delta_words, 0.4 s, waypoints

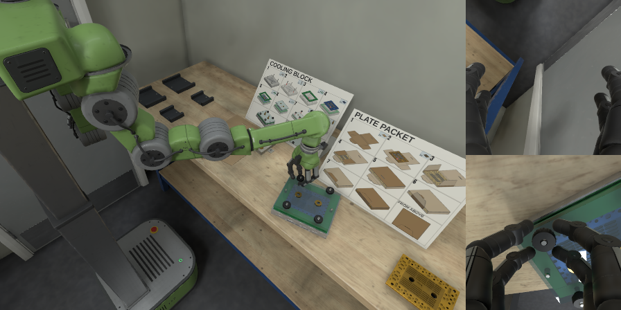R 250 761 635, 0 100 0, 56 0 -83, 20, tips 19 -18 147, 18 18 146, -18 18 146, -18 -18 146. L -719 841 1043, 0 100 0, -100 0 1, 126, tips 18 74 147, 18 -74 147, -18 -74 147, -18 74 147. Base. Camera 832, 0 71 70, 100 0 0

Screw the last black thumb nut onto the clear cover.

R near 1 tipaway 0 close 10t500505500i500495500m500495500r500505500 L tipaway 0 B500500500
